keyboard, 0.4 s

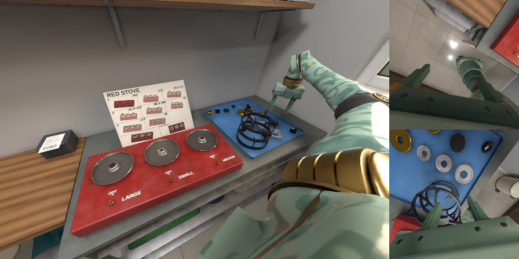R 419 338 562, -1 100 -1, 92 1 -39, 60. L -460 238 -92, 0 100 0, 76 0 65, 110. Base. Head -41 40. Camera 533, 0 64 77, 100 0 0

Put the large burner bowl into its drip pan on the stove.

R> d37 f45 w8 e10
